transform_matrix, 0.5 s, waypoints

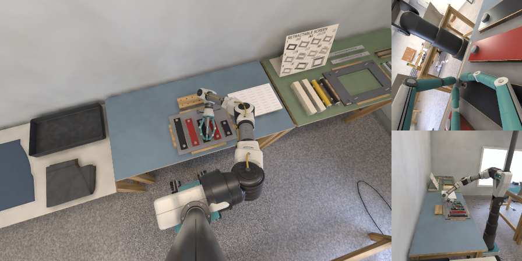R 357 -203 43, -88 36 -32, 29 -15 -95, 14, tips 0 -8 197, 14 5 199, -16 6 199. Base. Camera 31 -25 1140, 34 -11 -93, -30 -95 0
matrix: 0.386 0.287 -0.876 0.357 0.922 -0.154 0.356 -0.203 -0.033 -0.945 -0.324 0.043; gripper: 0.014; thumb: 0.000 -0.008 0.197; index: 0.014 0.005 0.199; middle: -0.016 0.006 0.199
base: 0.000 0.000 0.000

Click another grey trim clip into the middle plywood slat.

matrix: 0.397 0.550 -0.734 0.356 0.917 -0.263 0.299 -0.204 -0.029 -0.792 -0.609 0.055; gripper: 0.030; thumb: 0.000 -0.020 0.199; index: 0.019 0.010 0.199; middle: -0.018 0.011 0.199
